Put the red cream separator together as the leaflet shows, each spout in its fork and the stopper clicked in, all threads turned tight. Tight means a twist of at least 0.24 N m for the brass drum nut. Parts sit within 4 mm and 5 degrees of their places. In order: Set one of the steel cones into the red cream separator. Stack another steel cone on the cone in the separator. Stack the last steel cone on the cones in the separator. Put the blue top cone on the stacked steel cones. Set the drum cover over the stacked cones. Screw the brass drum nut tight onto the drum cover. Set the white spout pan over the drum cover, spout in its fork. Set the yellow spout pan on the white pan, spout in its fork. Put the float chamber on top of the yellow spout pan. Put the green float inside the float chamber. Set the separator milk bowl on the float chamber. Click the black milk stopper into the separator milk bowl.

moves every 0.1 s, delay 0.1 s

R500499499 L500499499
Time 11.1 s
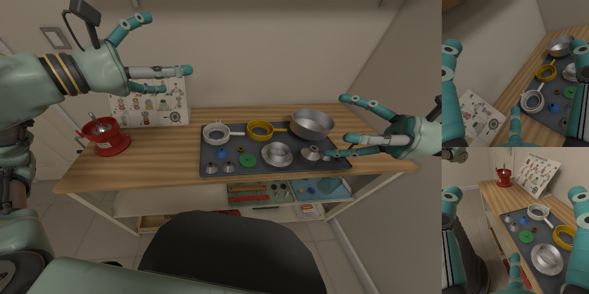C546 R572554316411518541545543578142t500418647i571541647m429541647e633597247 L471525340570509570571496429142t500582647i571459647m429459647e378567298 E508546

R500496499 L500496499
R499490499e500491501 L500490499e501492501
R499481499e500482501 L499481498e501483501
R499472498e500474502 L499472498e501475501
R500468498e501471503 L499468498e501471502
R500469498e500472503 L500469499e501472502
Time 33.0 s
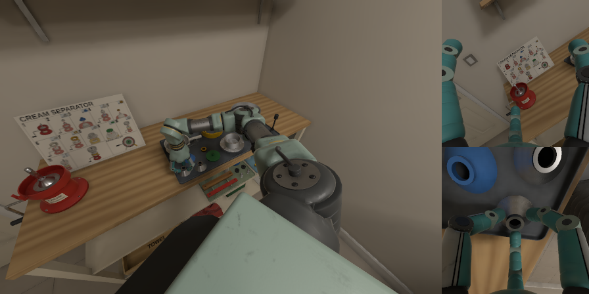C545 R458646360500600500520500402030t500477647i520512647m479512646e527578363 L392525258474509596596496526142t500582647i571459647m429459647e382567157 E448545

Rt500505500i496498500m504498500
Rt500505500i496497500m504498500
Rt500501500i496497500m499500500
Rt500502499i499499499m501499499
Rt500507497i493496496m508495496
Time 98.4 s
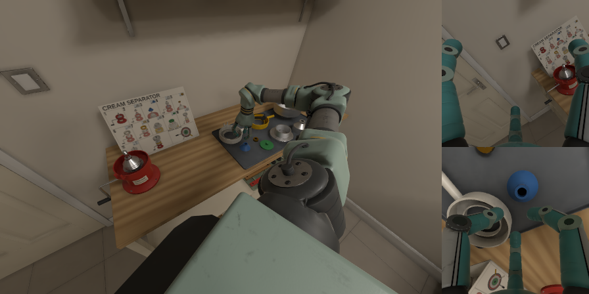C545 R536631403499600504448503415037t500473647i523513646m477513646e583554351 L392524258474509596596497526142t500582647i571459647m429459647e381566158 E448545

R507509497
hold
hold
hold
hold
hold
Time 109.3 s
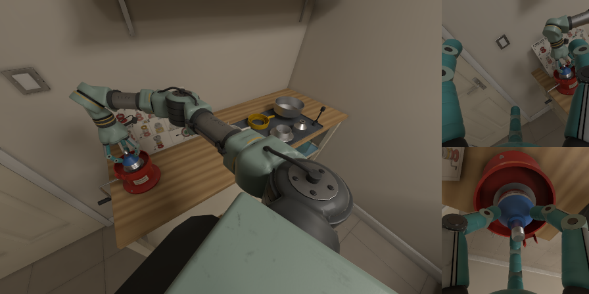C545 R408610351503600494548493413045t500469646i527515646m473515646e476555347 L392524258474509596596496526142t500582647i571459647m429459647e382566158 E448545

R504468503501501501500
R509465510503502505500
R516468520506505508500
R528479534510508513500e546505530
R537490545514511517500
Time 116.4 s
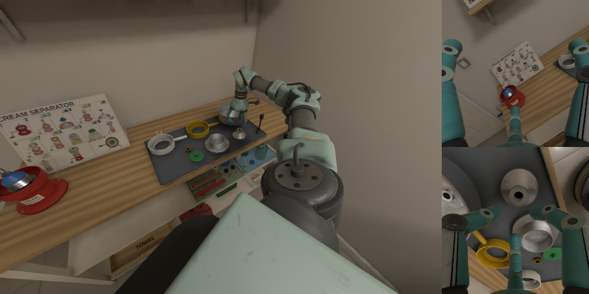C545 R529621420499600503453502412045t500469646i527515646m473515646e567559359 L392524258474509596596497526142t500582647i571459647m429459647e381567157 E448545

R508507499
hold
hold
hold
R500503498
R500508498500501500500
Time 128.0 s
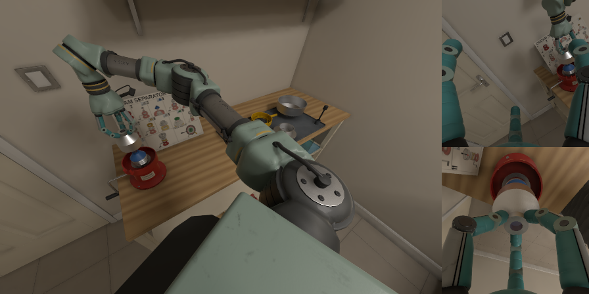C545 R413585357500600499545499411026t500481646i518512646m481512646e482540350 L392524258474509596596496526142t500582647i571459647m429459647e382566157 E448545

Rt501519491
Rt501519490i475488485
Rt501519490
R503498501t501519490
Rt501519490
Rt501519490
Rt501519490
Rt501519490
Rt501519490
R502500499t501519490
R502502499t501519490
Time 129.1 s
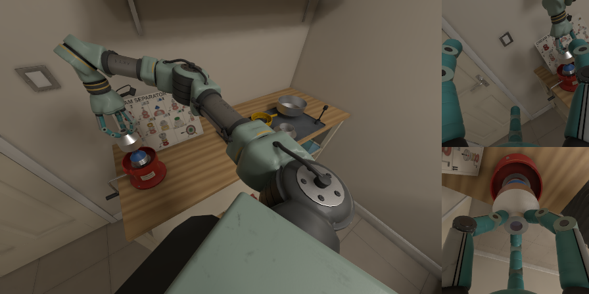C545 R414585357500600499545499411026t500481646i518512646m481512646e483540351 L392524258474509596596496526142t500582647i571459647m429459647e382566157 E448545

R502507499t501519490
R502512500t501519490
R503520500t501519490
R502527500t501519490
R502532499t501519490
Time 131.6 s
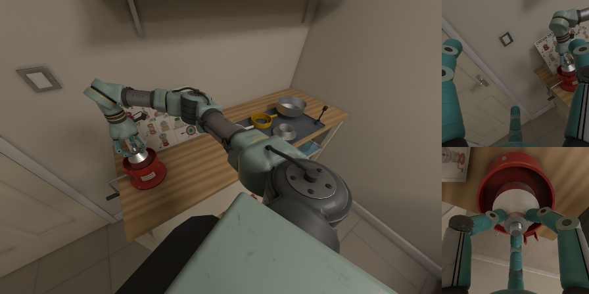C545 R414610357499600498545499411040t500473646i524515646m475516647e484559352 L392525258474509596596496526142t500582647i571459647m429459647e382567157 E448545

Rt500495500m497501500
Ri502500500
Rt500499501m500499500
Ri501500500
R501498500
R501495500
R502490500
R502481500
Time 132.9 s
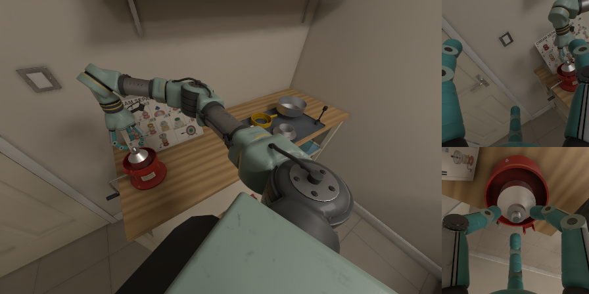C545 R416598360496600501546503411045t500469647i527516647m473516647e490551356 L392525258474509596596496526142t500582647i571459647m429459647e382567157 E448545

R539506546515493512500
R547515552517492512500
R552519554519492510500
R555519553519492508500
R557517551519492505500
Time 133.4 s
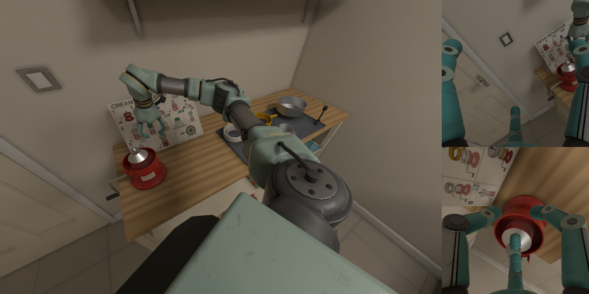C545 R435603384477594526554534423045t500469647i527516647m473516647e518559365 L392525258474509596597496526142t500582647i571459647m429459647e382567157 E448545

R560515548519493502500
R563513545518493499500
R565511542517494496500
R568509539514494494500
R569507536512494491500
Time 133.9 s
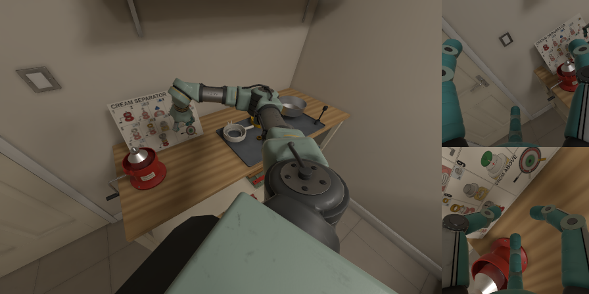C545 R460609403475585545561551439045t500469647i527516647m473516647e547562365 L392525258474509596596496526142t500582647i571459647m429459647e381567157 E448545

R571506532508494489500
R572505529505494488500
R574506526502495487500
R575507523499494486500
R575510520495494486500
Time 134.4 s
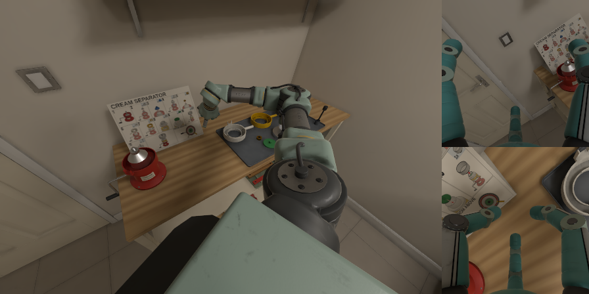C545 R491612417484584551574544450045t500469647i527516647m473516647e567558359 L392525258474509596596496526142t500582647i571459647m429459647e381567157 E448545

R575514517492494486500
R575517514490494487500
R575519511487493489500
R575521508484493490500
R575523506482492492500
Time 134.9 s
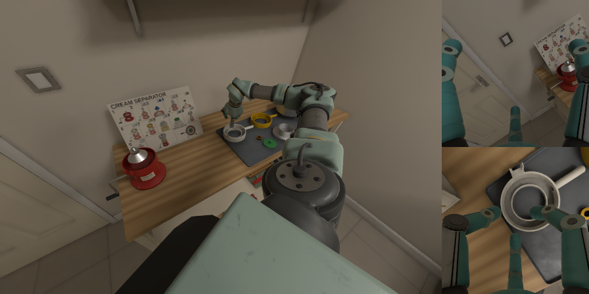C545 R524620423497593538586522453045t500469647i527516647m473516647e579555354 L392525258474509596596497526142t500582647i571459647m429459647e381567157 E448545

R573526502481492494500
R571529500480492497500
R564530498482492498500
R553528497484493500500
R538524496488495500500
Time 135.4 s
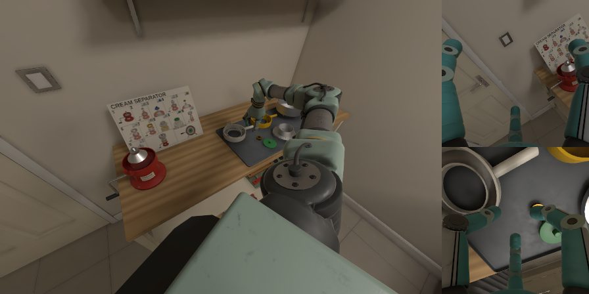C545 R557634423500600507592503461045t500469647i527516647m473516647e578557354 L392525258474509596596497526142t500582647i571459647m429459647e381567157 E448545

R524518497492497500500
R512511498
hold
R502500498
hold
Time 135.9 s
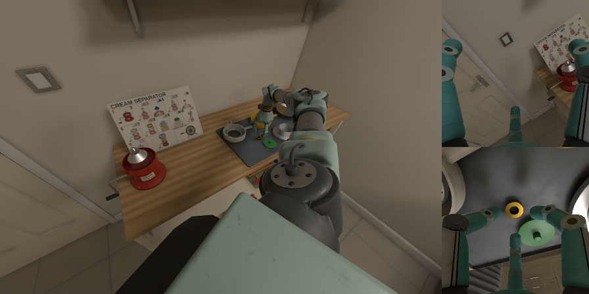C545 R563640423500600500593500463045t500469647i527516647m473516647e574560356 L392525258474509596596496526142t500582647i571459647m429459647e381567157 E448545

hold
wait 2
R499498499
R498498498
R497498497
hold
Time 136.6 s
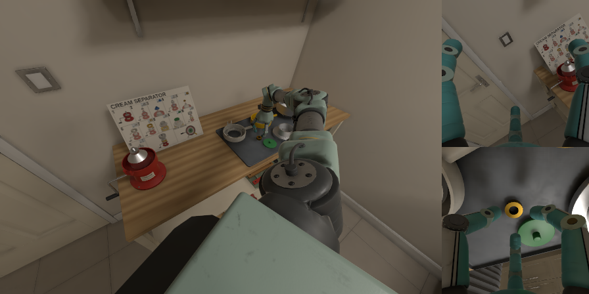C545 R563640422500600500593500463045t500469647i527516647m473516647e575560356 L392525258474509596596497526142t500582647i571459647m429459647e381567157 E448545

R500498498
hold
hold
R500502499
R500507499
R500513499
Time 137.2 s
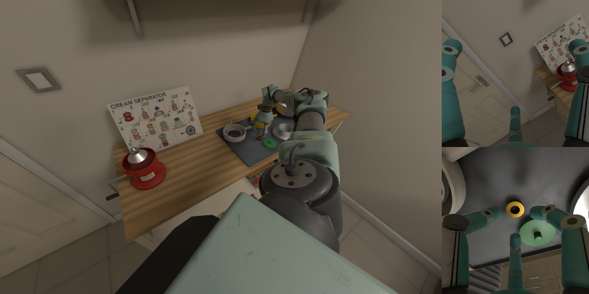C545 R563641422500600500593500463045t500469647i527516647m473516647e574561356 L392525258474509596596497526142t500582647i571459647m429459647e381567157 E448545

R501518498
R501519498
R501518498500500500500
R500513499
R500508498
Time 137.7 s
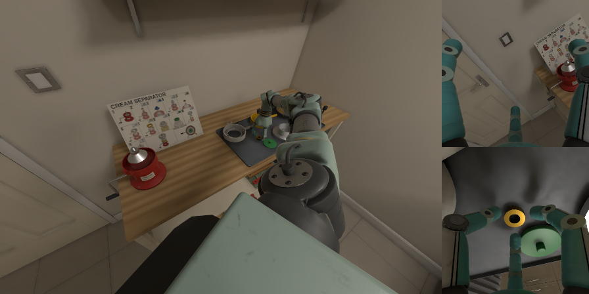C545 R563648422500600500593500463045t500469647i527516647m473516647e571565357 L392525258474509596596497526142t500582647i571459647m429459647e381567157 E448545

hold
hold
hold
R500499499
Rt500505500i497498500m504498500
Rt500506500i496498500m504497500
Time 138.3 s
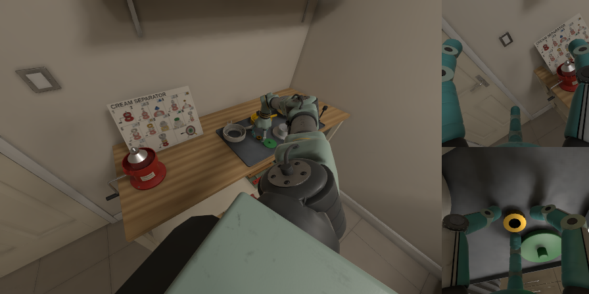C545 R563650422500600500593500463041t500472647i525515647m475515647e571565357 L392525258474509596596497526142t500582647i571459647m429459647e381567157 E448545

Rt500506500i496498500m505497500
Rt500506500i496498500m505497500
Rt500506500i496497500m505497500
Rt500506500i496497500m505497500
Rt500501500i496497500m501500500
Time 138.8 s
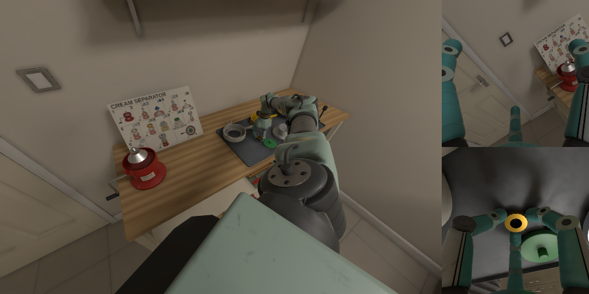C545 R563650422500600500593500463029t500479647i521512647m480511647e571565357 L392525258474509596596496526142t500582647i571459647m429459647e381567157 E448545

Rt500504498i497498498m504498498
Rt500510495i489494494m512493494
Rt500516493i482490491m519489490
Rt500517492i480489489m521488488
R500493498
R499487498
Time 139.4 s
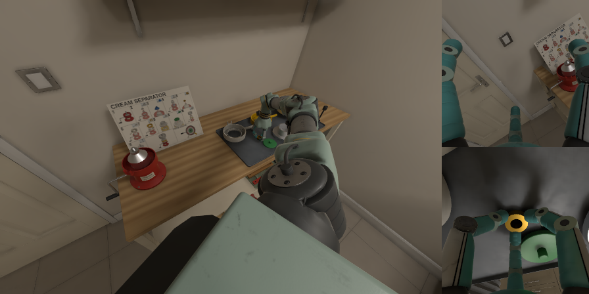C545 R563650422500600500593500463025t500481646i518511646m482511646e571565357 L392525258474509596596497526142t500582647i571459647m429459647e381567157 E448545

R495476499502498500500i482488490
R489468500504495500500
R476461500508490499500
R463459501512485498500
R448460500516480497500
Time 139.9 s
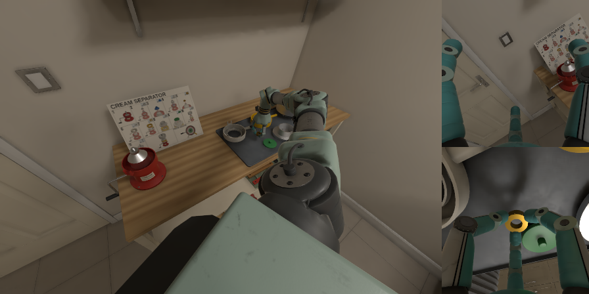C545 R558639423501600506596501470025t500481646i519511646m482511646e577558354 L392525258474509596596497526142t500582647i571459647m429459647e381567157 E448545

R438463500519476496500
R431467498520473496500
R428469495519471495500
R427472492518471495500
R427474490517471495500
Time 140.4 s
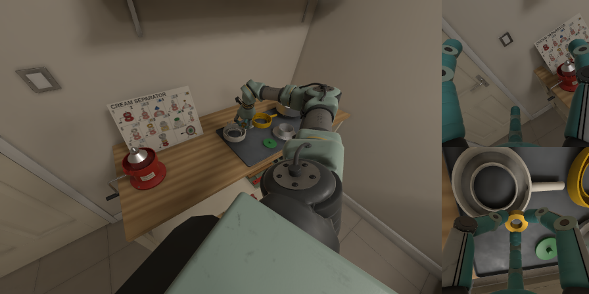C545 R530624424500594533600497508025t500481646i519511646m482511646e578556354 L392525258474509596596496526142t500582647i571459647m429459647e381567157 E448545

R427477487516471496500
R427479484514471495500
R427482481513471495500
R427485478511470494500e465505515
R428488475509470494500
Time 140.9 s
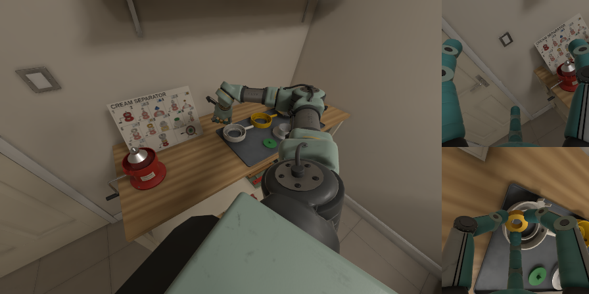C545 R497615418488585551586484548025t500481646i519511646m482511646e567559360 L392525258474509596596497526142t500582647i571459647m429459647e381567157 E448545

R428489473507470493500
R430490470504471492500
R431491467502471491500
R433491463499471490500
R434488460498470489500
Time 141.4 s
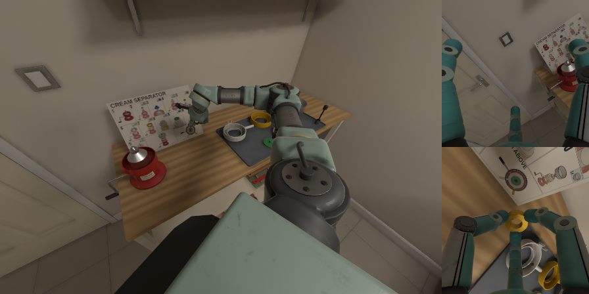C545 R466611406475584549554470579025t500481646i519511646m482511646e547558365 L392524258474509596596496526142t500582647i571459647m429459647e381566157 E448545

R437486457496470488500
R439483454494470486500
R442481452493470485500
R444479450492470484500
R447477447490470484500
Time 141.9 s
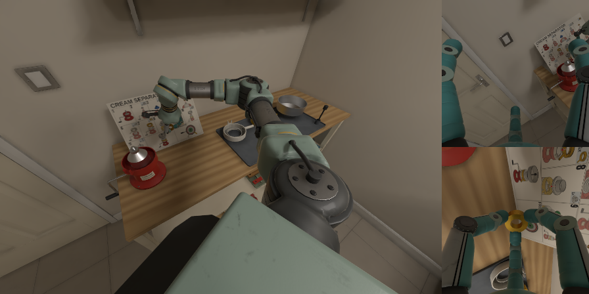C545 R438605387475592529507471596025t500481646i519511646m482511646e521551366 L392524258474509596596496526142t500582647i571459647m429459647e381566157 E448545

R450475445489470483500
R455477446489471483500
R461481449489473484500
R470489458491478486500
R478496468493484489500
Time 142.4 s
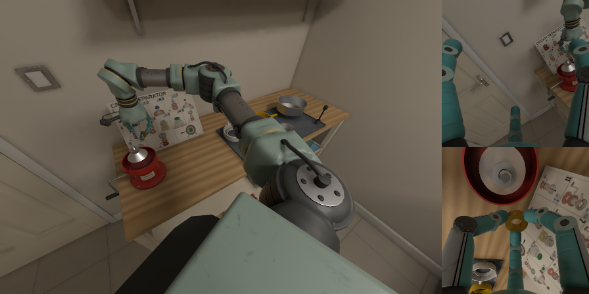C545 R418597364492599506461491592025t500481646i519511646m482511646e491540356 L392524258474509596596496526142t500582647i571459647m429459647e382566157 E448545

R488503481496490493500i481489490m519487489
R495507490497495497500
hold
R502503500
hold
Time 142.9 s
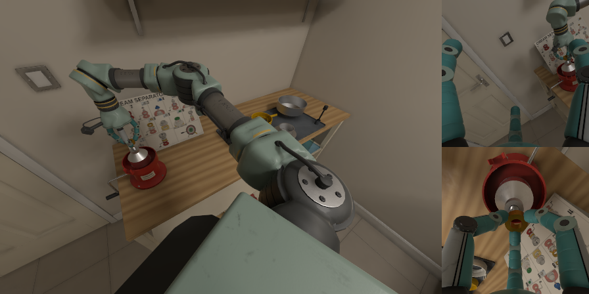C545 R414598357500600500449500586025t500481646i518511646m481510646e484540352 L392524258474509596596496526142t500582647i571459647m429459647e382566157 E448545

hold
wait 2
Ri482488490m520489489
hold
R504499501
hold
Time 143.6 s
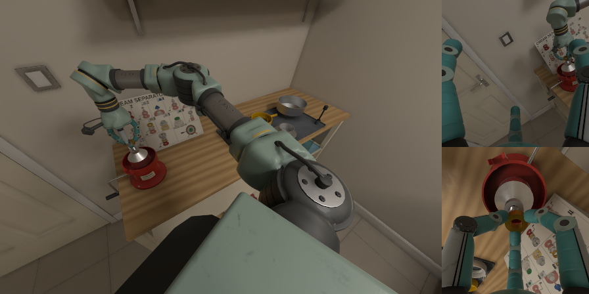C545 R414599357500600500450500586025t500481646i518511646m482510646e485540352 L392524258474509596596496526142t500582647i571459647m429459647e382566157 E448545

hold
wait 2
R501499499
R502500498501500499500
R502502497
R502503497
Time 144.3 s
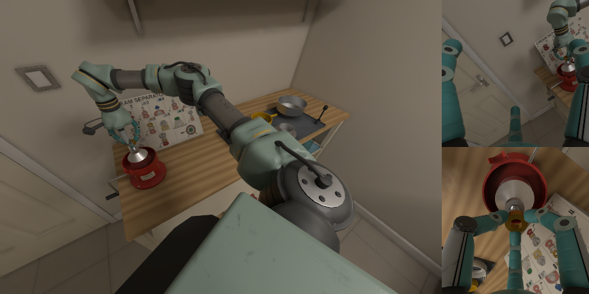C545 R414599357500600500450500586025t500481646i518511646m482510646e485540352 L392524258474509596596496526142t500582647i571459647m429459647e382566157 E448545

R502506497
R502508498
R502508499
R502507499
R501505500
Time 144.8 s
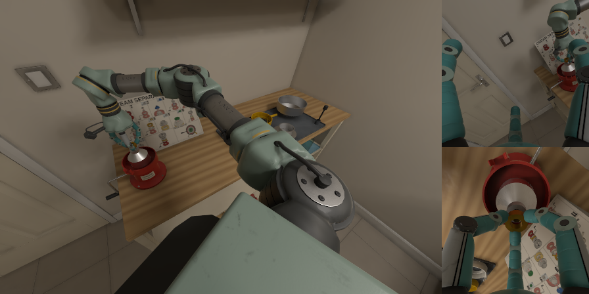C545 R414603356501600500450500586025t500481646i518511646m482510646e485542352 L392524258474509596596496526142t500582647i571459647m429459647e382566157 E448545

R501503500
R502501500
hold
hold
R502499499500522500500
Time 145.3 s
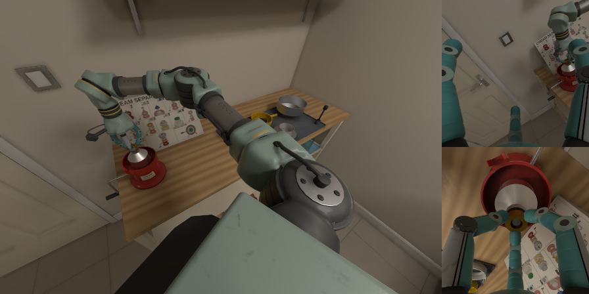C545 R414604356501600500450500587025t500481646i519511646m482510646e485543352 L392524258474509596596496526142t500582647i571459647m429459647e382566157 E448545

R502499499500545500500e497510499
R502500500501562500500
R502500500501566500500
R502500500501567501500
R502499500500568501500
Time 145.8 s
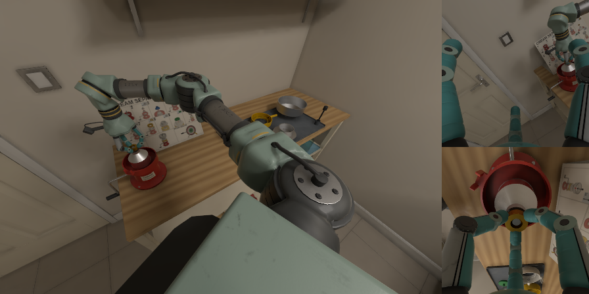C545 R414605356501600501538499592025t500481646i519510646m483511646e484547353 L392525258474509596596496526142t500582647i571459647m429459647e382567157 E448545

R502499500500568501500
R502500501500568500500e495513497
R502500500501567500500
R503500500501567500500
R503499500501568501500
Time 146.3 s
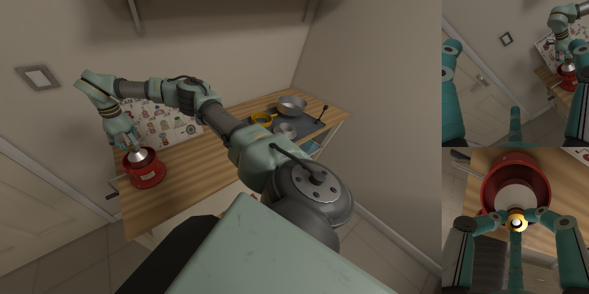C545 R414603356501600501597499526025t500480646i520510646m483511646e484550352 L392524258474509596596496526142t500582647i571459647m429459647e382566158 E448545

R503500500500568501500i479490489
R503500500500568501500
R503500500500568500500
R503500500500568500500
R503500500500567500500e495504497
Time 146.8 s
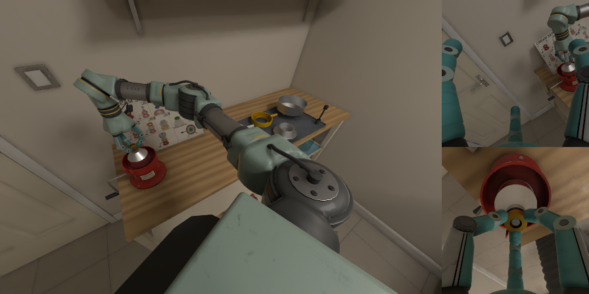C545 R414603356500600501572500431025t500480646i519510646m482510646e484554352 L392524258474509596596496526142t500582647i571459647m429459647e382566158 E448545

R503500500500567500500e497499498
R503499499500567500500
R503500499500568500500e497499498
R502500499500568500500i482490489m519489489
R502500499500568500500e496501497
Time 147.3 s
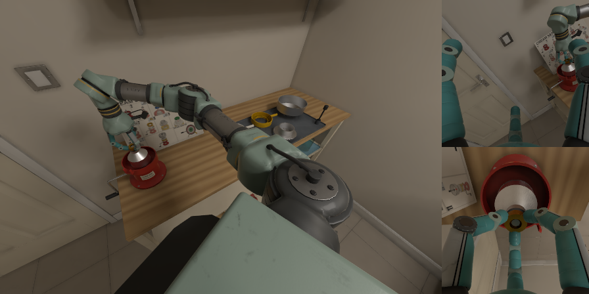C545 R414604356501600501479501402025t500480646i518511646m481510646e484555352 L392524258474509596596496526142t500582647i571459647m429459647e382566158 E448545

R502500499500567501500e496502498
R502499499501567501500e496500498
R502499499501567501500e496501498
R501499499500568500500i482489490m520489489e497500497
R501499499500564501500
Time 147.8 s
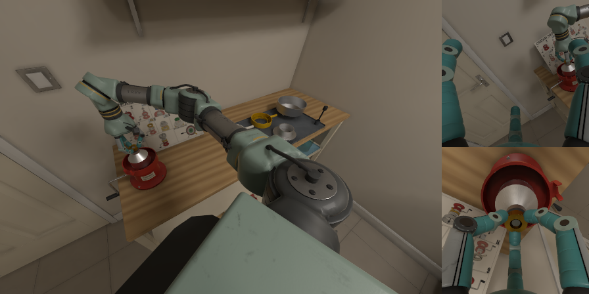C545 R414605356501600501403501477025t500480646i518511645m482510646e483556352 L392525258474509596596496526142t500582647i571459647m429459647e382567157 E448545

R501499500500545501500
hold
R501499500500507500500
hold
hold
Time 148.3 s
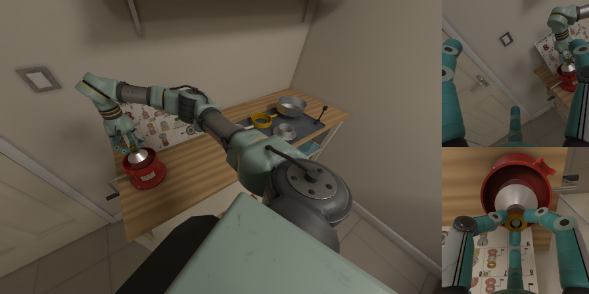C545 R414605356501600501400501506025t500480646i518510645m482510646e483557352 L392525258474509596596496526142t500582647i571459647m429459647e382567157 E448545

R501500500500499500500t500513494i486492493m515491492
R501500500500498500500t500504498i495497498m505497498
Rt500499500i501500500m499500500
R501499500500494500500t500498500i502501500m498501500
R502500500500475500500t500497500i503502500m498502500
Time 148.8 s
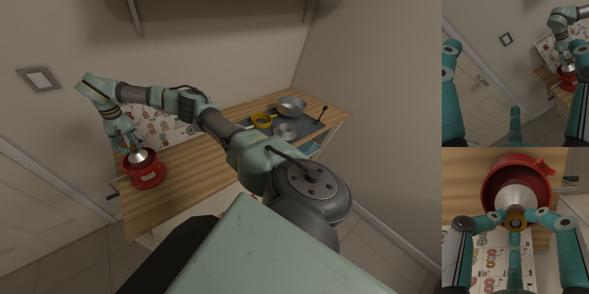C545 R414605356501600501400501503029t500478647i520511646m480510646e483557352 L392525258474509596596496526142t500582647i571459647m429459647e382567157 E448545

R502499500499454500500t500497500i503502500m497502500
R502498500499440500500t500495499i503502500m497503500
R502498499499435500500t500496500i502501501
R502499499500434500500
R502499500500433500500m499501500
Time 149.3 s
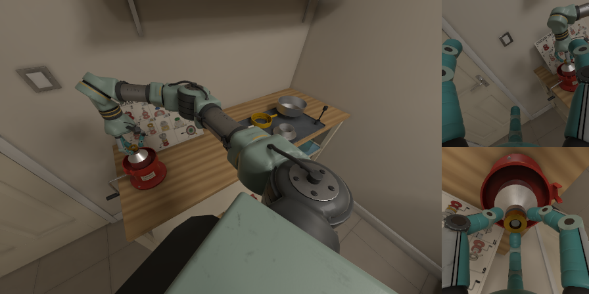C545 R414605356501600501430501429038t500472646i524513646m477513646e484553352 L392525258474509596596496526142t500582647i571459647m429459647e382567157 E448545

R501499500500433500500
R501498500499433499500
R502499500499433499500
R502498500499433499500
R502499500500433500500
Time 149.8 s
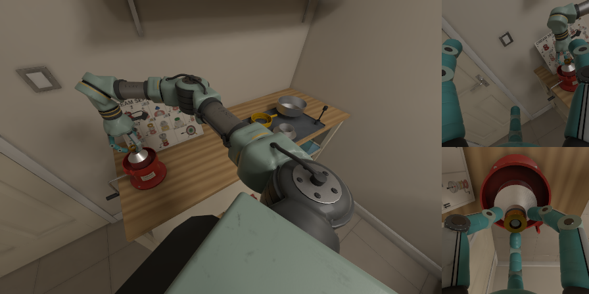C545 R414605356501600500524500403039t500472647i524513647m476514646e484548352 L392525258474509596596496526142t500582647i571459647m429459647e382567157 E448545

R502498500500433500500
R502499499500433500500
R502498500499433500500
R501498500499433500500
R501499500499434499500
